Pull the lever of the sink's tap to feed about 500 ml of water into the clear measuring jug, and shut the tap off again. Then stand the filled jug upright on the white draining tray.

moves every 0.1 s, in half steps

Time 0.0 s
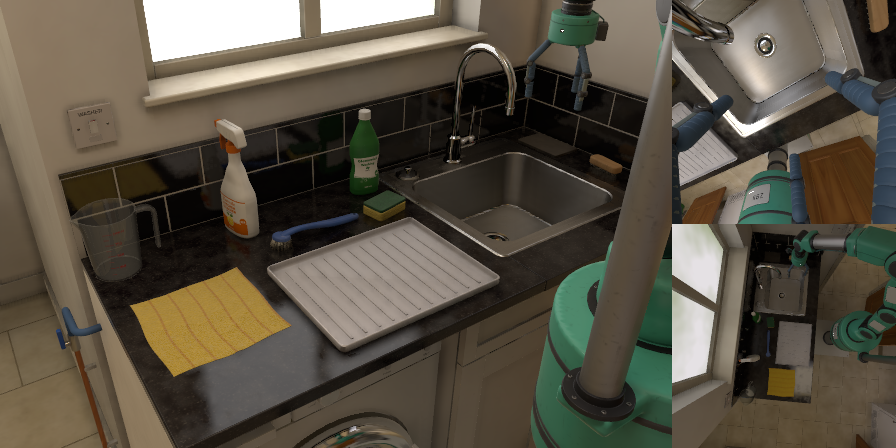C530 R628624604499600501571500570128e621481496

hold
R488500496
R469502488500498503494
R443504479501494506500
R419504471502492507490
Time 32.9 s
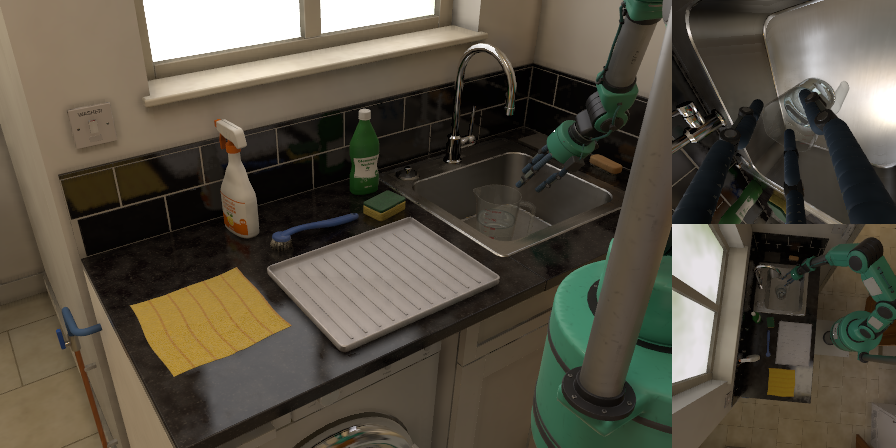C530 R626688627462582544580552471057e637522525

R498500499
hold
R496506505
R490522513
R481540521500500500497
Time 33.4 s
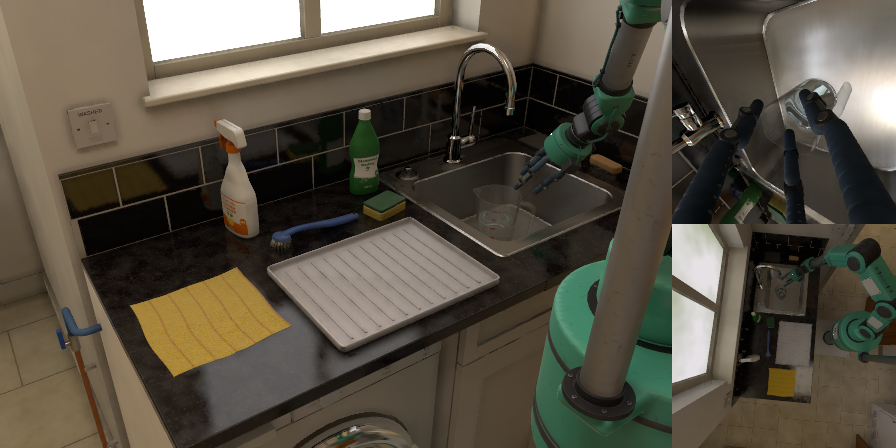C530 R624691629462582544580552471057e637524526

R475554529
R474558531
R478550526500500500496
R483536519500500500496
R486526515
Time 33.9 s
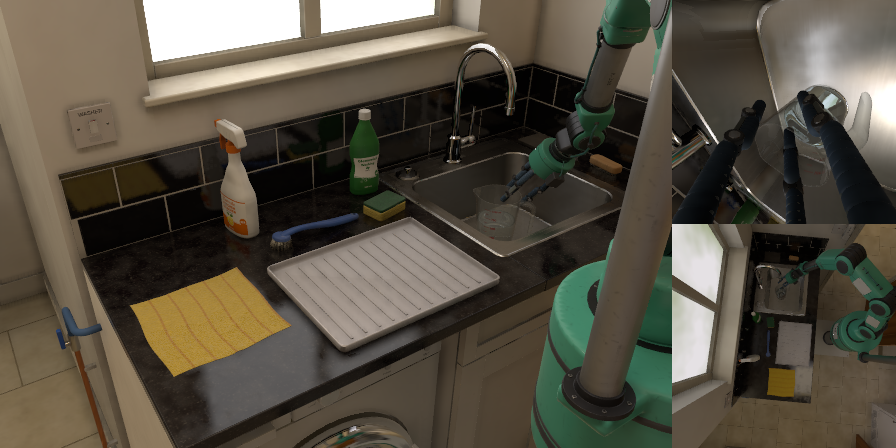C530 R618704635462582543580552471051e635535535

R491518511503502500500
hold
R498502499
R500500500500500500500
R500500500500500500460
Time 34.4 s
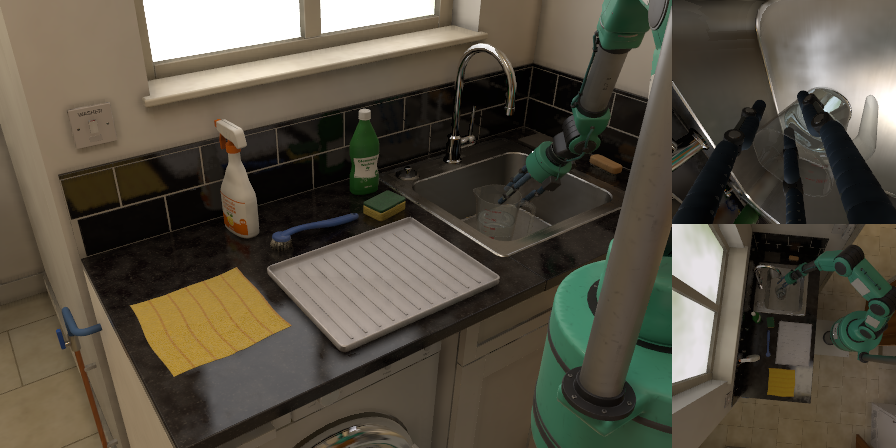C530 R617706636462582544580553471051e634538536

R500498500500500500460
R500498500500500500460
hold
R500500500500500500460
R498500499500500500474
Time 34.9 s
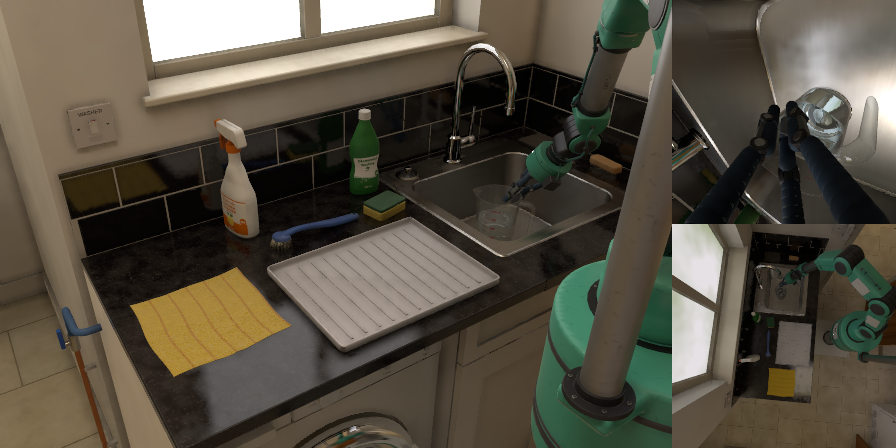C530 R617706636462582544580553471011e634538536

R500500500
hold
R500492500
R500482500
R502466497
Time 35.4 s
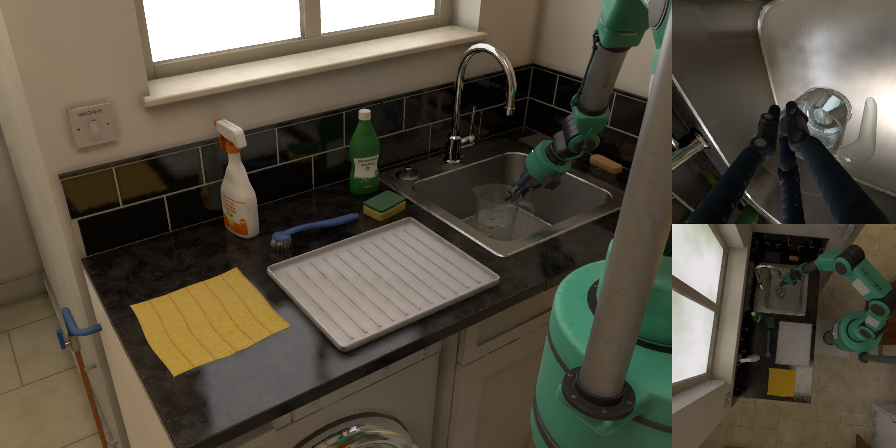C530 R617704636463582544580552471011e633537535

R507452490
R510450487
R507462488
R503478492
R502490497
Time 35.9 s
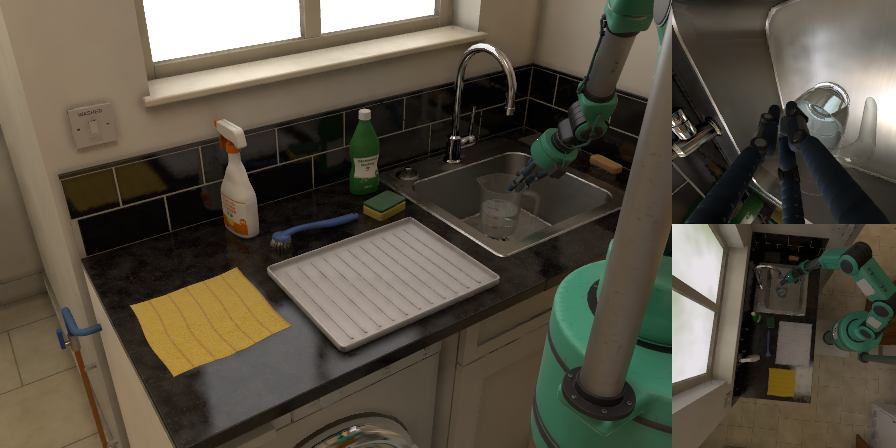C530 R619696634463582544581552471011e634529531

hold
hold
R501496498498500503500
Re499506489
hold
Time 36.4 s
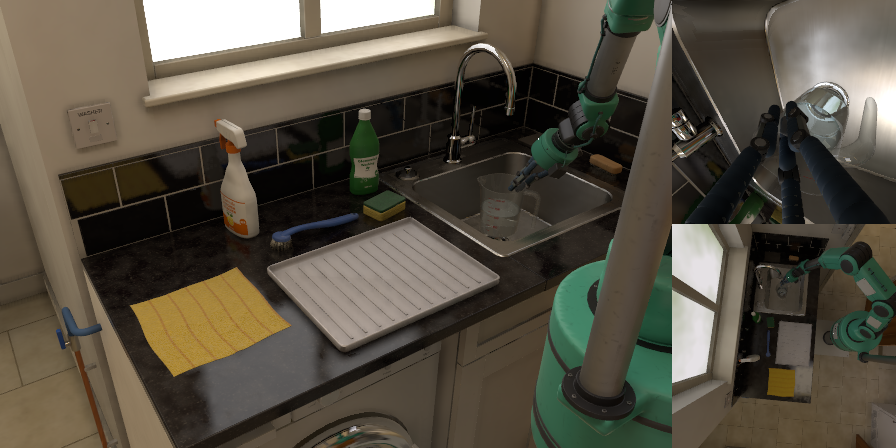C530 R619696634463582544580552471011e634529531

hold
hold
R500480493
R502462484498498503500
R505438474e502456464
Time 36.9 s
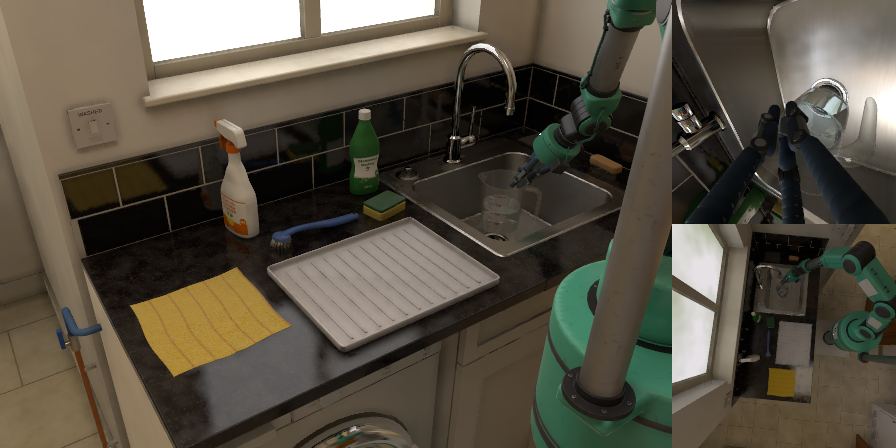C530 R619691632462582543580552471011e634527529

R507426465498496503500
R507408458500496503500
R508398453500496503500
R503396447499496502500
R497398442499494502500
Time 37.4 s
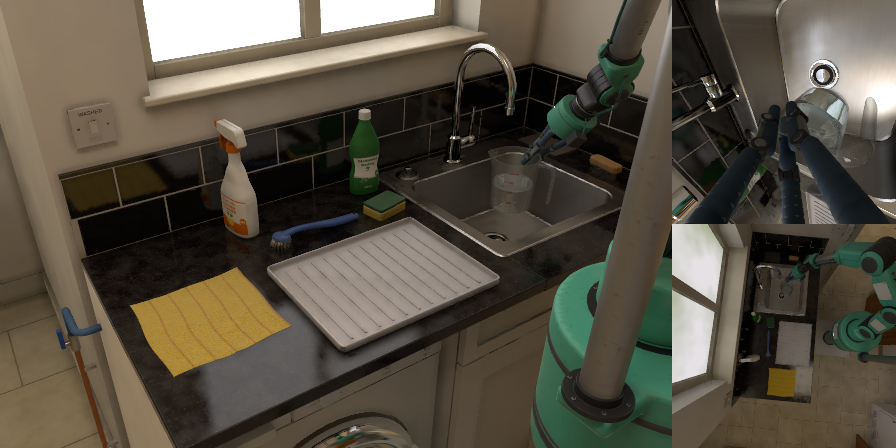C530 R621667620461582542581552474011e633509513

R480408437499492502500
R461422430498492503500
R440442424498490503500
R428458422499490502500
R417476424499488502500
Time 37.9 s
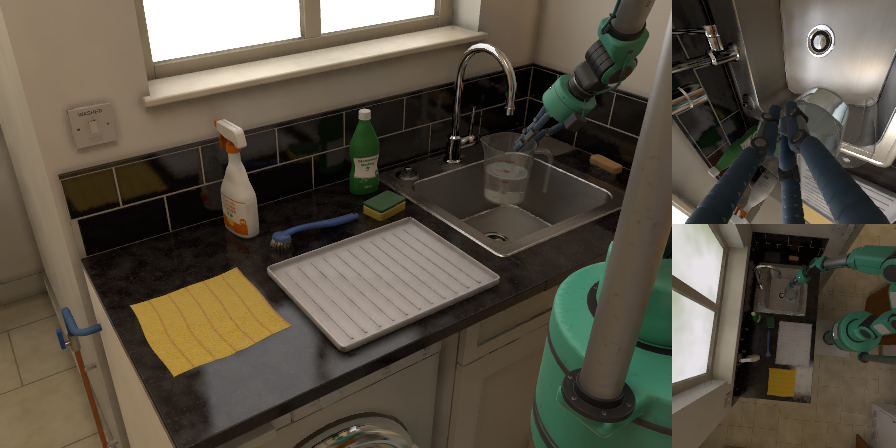C530 R607652601458582539584552481011e627494493

R410488426498488503500
R410494426496488505500
R410494426498488503500
R410494426496488502500
R409494428496488502500
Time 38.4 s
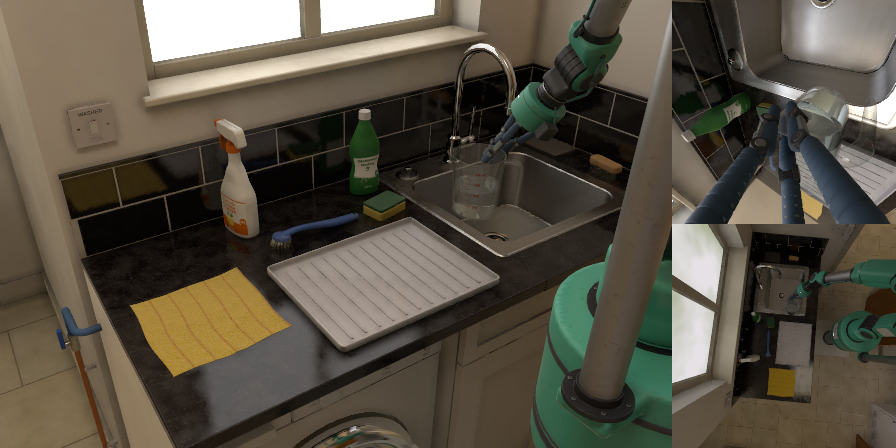C530 R584651583455582535585551489011e618489480

R409494428498488503500
R410494426498488503500
R412494425496488502500
R412494427496486502500
R409494428498488503500
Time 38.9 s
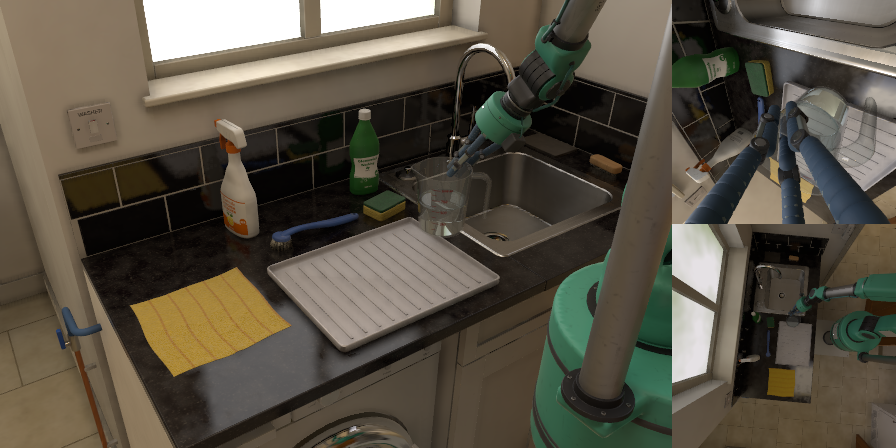C530 R560650564452583530586551498011e611486469

R410498426498488503500
R412502427498488503500
R412508427495490504500
R414514432495492504500
R420520436496492502500
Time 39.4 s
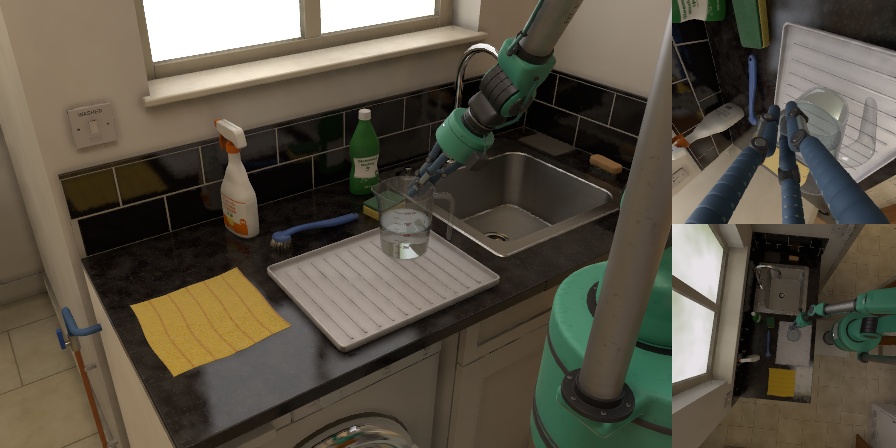C530 R537653546450583526586551504011e605487461

R437522447
R453522459498494503500
R474526478
R492526491496498502500
R501522498
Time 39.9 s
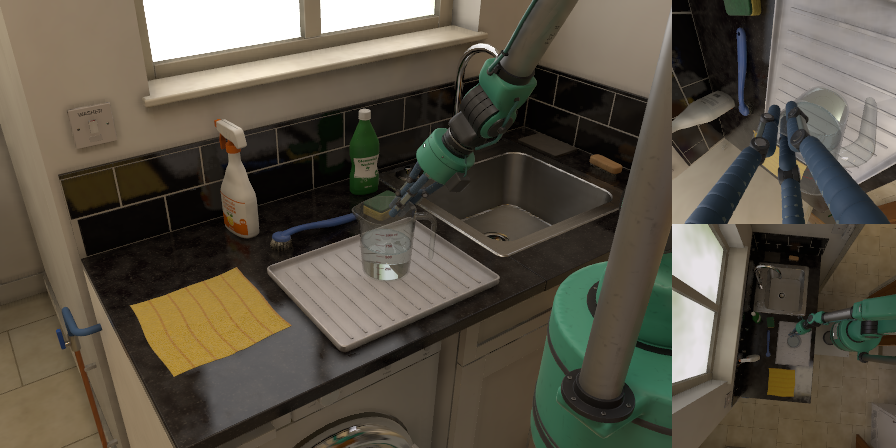C530 R528660539449582524586551506011e602492461

R500516500
R501506498
hold
R501502498
hold
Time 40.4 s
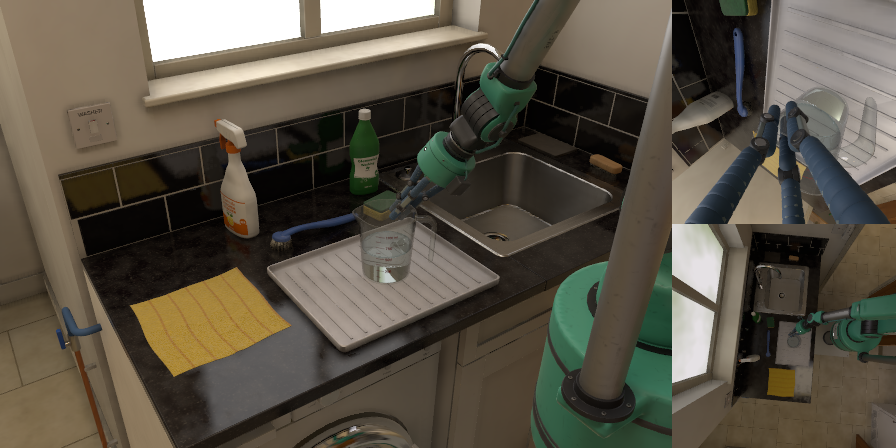C530 R528662539448582524585552506011e602494462

R498506499500500497540
R498506499500500497540
R498506499500500497540
R498504499501500498540
R501498498500500500521
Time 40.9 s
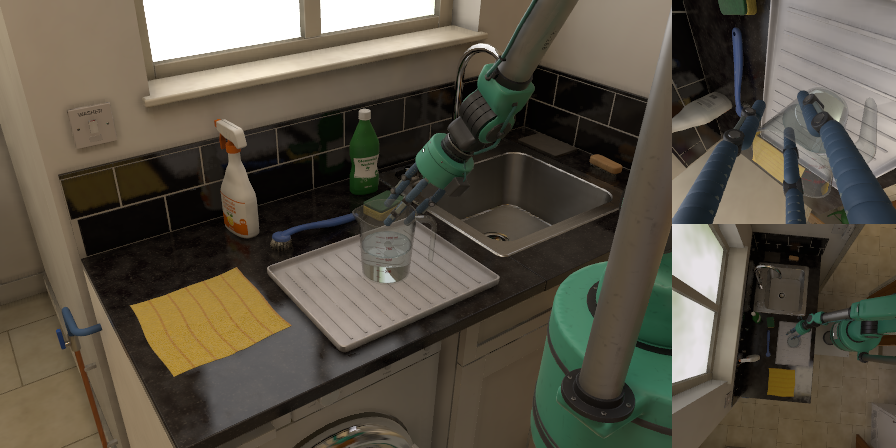C530 R528663539449582524586551506051e601494462

hold
hold
hold
hold
hold
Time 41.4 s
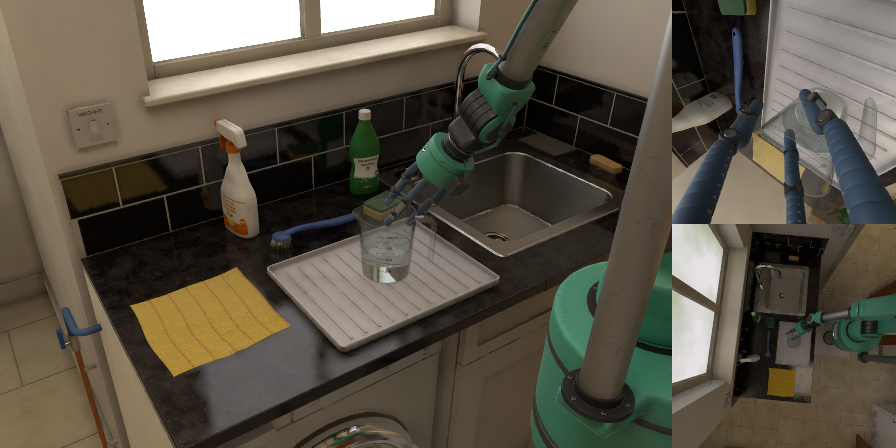C530 R528662539449583523586551506057e601494462

R503498500
R511484496
R520466490500500500516
R532440484e536464447
R542424482500500500540
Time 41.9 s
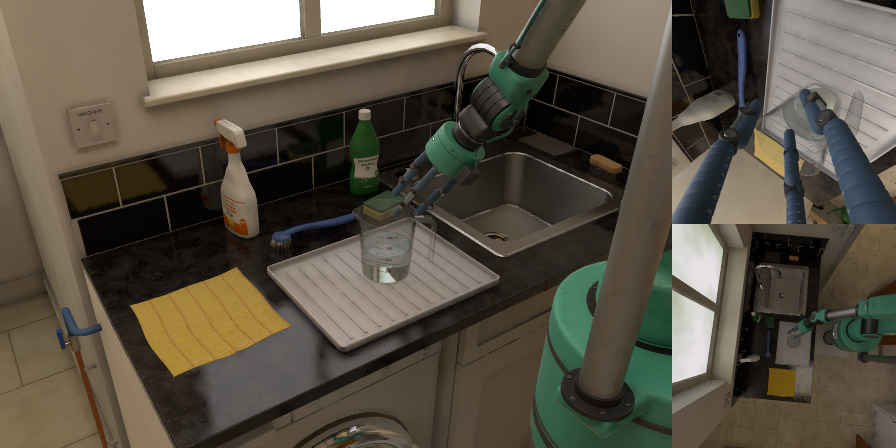C530 R533653537449582524585552506057e605489457

R547416478500500500540
R543422480498500499540
R533440487498500499540
R522458491498500499530
R510480497
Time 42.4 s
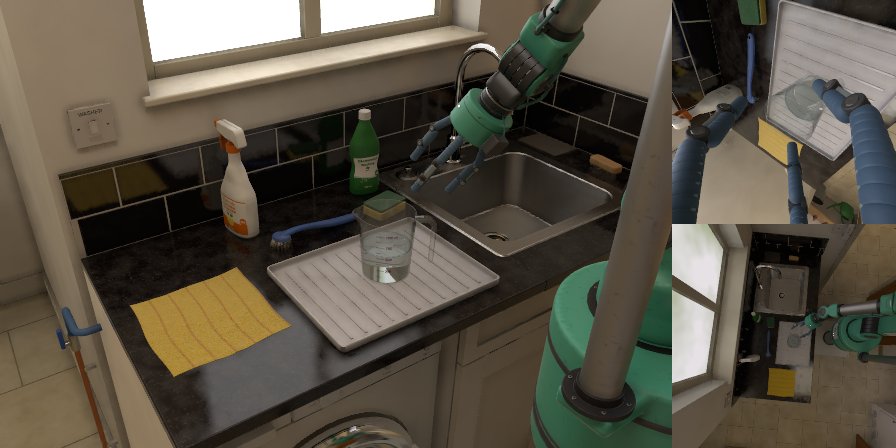C530 R542637533449582524586552506099e614477442

hold
hold
hold
hold
hold
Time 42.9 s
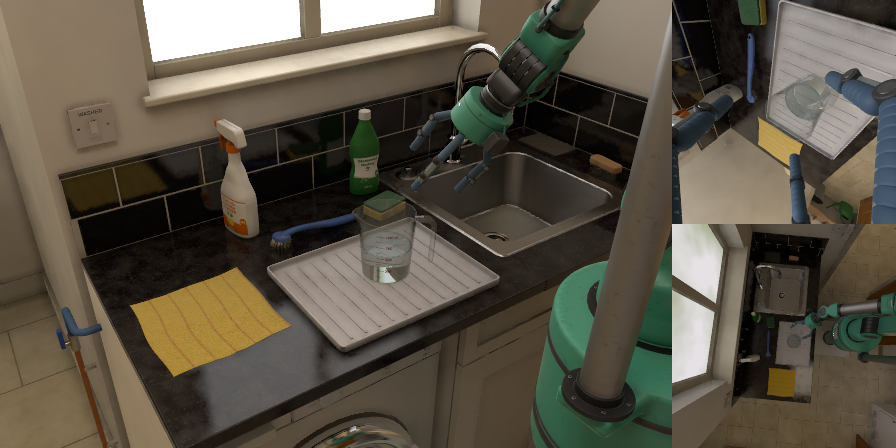C530 R542637533449583524586551506128e614477442

hold
hold
hold
hold
hold
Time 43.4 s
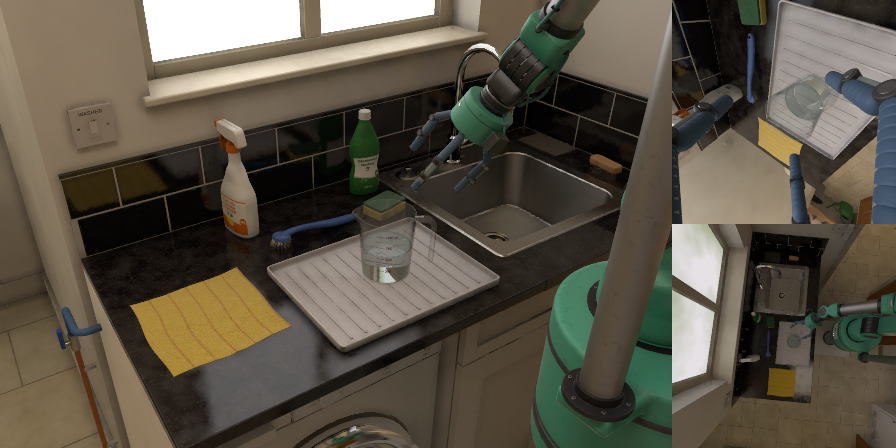C530 R542637533449583524586551506128e614477442

hold
hold
hold
hold
hold
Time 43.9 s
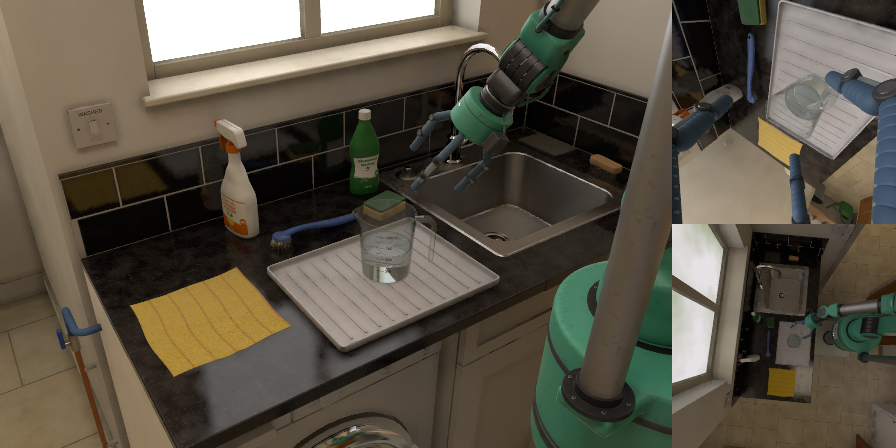C530 R542637533449583524586551506128e614477442

hold
hold
hold
hold
hold
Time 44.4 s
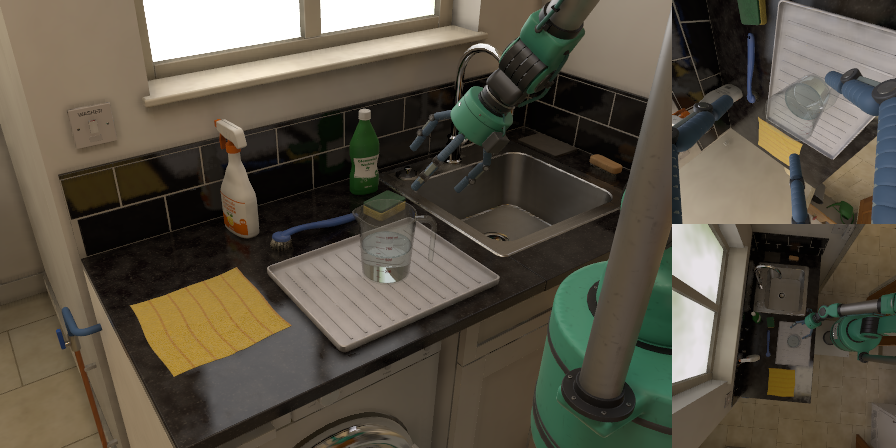C530 R542637533449583524586551506128e614477442

done
